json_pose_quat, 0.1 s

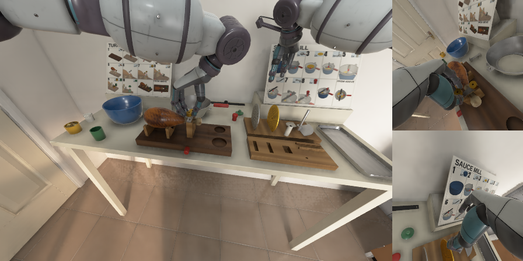R 889 -369 242, -1 -1 -100, 64 -77 0, 59, tips 21 4 153, 21 112 155, 9 54 93. L 706 25 157, -1 0 -100, -32 -95 0, 16, tips 22 -40 153, 33 -76 155, 9 -76 154. Base. Head 0 36. Camera 265 0 393, 80 0 -59, 0 -100 0
{"right": {"position": [0.889, -0.369, 0.242], "rotation": [0.004, 0.941, 0.338, -0.005], "gripper": 0.059, "thumb": [0.021, 0.004, 0.153], "index": [0.021, 0.112, 0.155], "middle": [0.009, 0.054, 0.093]}, "left": {"position": [0.706, 0.025, 0.157], "rotation": [0.002, -0.987, 0.160, 0.005], "gripper": 0.016, "thumb": [0.022, -0.040, 0.153], "index": [0.033, -0.076, 0.155], "middle": [0.009, -0.076, 0.154]}, "base": [0.000, 0.000, 0.000], "head": [-0.001, 0.637]}

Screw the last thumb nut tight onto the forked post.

{"right": {"thumb": [0.022, 0.004, 0.153], "middle": [0.009, 0.054, 0.092]}, "left": {"position": [0.706, 0.024, 0.156], "rotation": [0.012, -0.987, 0.160, -0.007], "gripper": 0.001, "thumb": [0.023, -0.049, 0.150], "index": [0.033, -0.072, 0.153], "middle": [0.009, -0.072, 0.153]}, "head": [0.001, 0.637]}
